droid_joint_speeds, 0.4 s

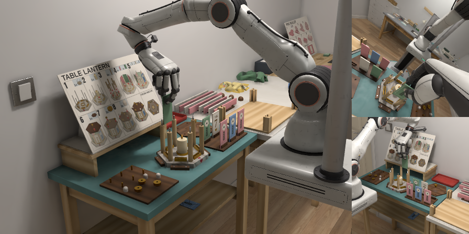R joints -3 47 60 -57 146 123, 609 11 234, -3 0 -100, -100 -1 3, 0, tips 22 55 177, 34 75 178, 9 76 178, -14 58 84, -30 57 77. Torso joints 590. Base. Camera -338 1160 720, 58 -73 -35, -79 -61 -3

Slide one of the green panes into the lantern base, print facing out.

[0.00, 0.01, 0.02, 0.05, -0.06, 0.05, 1.00, 0.000, 0.000, 0.000, 0.000, 0.000, 0.000, 0.000, 0.000, 0.000, 0.000, 0.000, 0.000, 0.000, 0.000, 0.000, 0.000, 0.000, 0.000, 0.000]
